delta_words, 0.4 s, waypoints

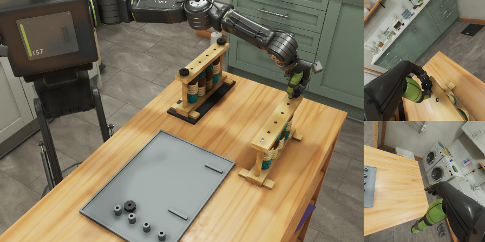R -439 597 609, 0 100 0, 34 0 -94, 96, tips 15 -12 123, 21 106 124, 4 106 125, -13 107 122, -28 104 102. L 338 754 991, -1 100 0, -69 0 -72, 28, tips 15 -23 125, 24 -66 126, 7 -66 126, -10 -40 66, -21 -40 59. Base. Camera 938, -1 66 75, 100 2 0

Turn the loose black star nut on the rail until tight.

R right 0 L right 1 cw 31 close 17t500486497i499507498m499505497r500500495l501500497
